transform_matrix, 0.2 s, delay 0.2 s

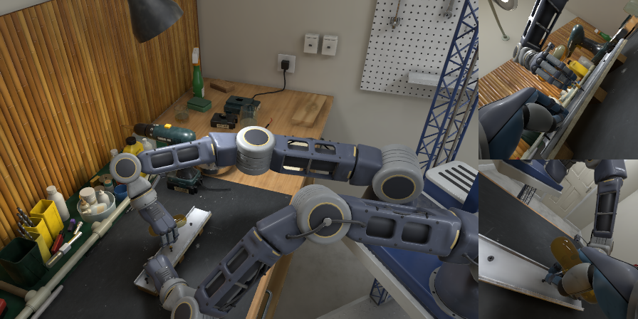R 762 -294 68, -6 -4 -100, -35 94 -2, 0, tips 17 35 102, 19 46 105, 4 37 103, -9 38 101. L 811 -242 34, 15 -66 -74, -16 72 -68, 0, tips 12 -41 102, 18 -44 106, 4 -43 106, -10 -38 102. Camera 866 375 787, -33 -74 -59, -91 42 -1
right matrix: -0.936 -0.348 -0.061 0.762 -0.345 0.937 -0.045 -0.294 0.073 -0.021 -0.997 0.068; gripper: 0.000; thumb: 0.017 0.035 0.102; index: 0.019 0.046 0.105; middle: 0.004 0.037 0.103; ring: -0.009 0.038 0.101
left matrix: -0.976 -0.156 0.153 0.811 -0.218 0.721 -0.658 -0.242 -0.008 -0.675 -0.738 0.034; gripper: 0.000; thumb: 0.012 -0.041 0.102; index: 0.018 -0.044 0.106; middle: 0.004 -0.043 0.106; ring: -0.010 -0.038 0.102

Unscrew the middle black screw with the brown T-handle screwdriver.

right matrix: -0.990 -0.124 -0.068 0.761 -0.122 0.992 -0.036 -0.294 0.072 -0.027 -0.997 0.083; thumb: 0.015 0.046 0.097; index: 0.016 0.036 0.101; middle: 0.004 0.036 0.102
left matrix: -0.976 -0.162 0.147 0.811 -0.219 0.727 -0.651 -0.243 -0.002 -0.667 -0.745 0.026; thumb: 0.013 -0.041 0.102; index: 0.017 -0.036 0.103; middle: 0.004 -0.040 0.104; ring: -0.011 -0.038 0.102
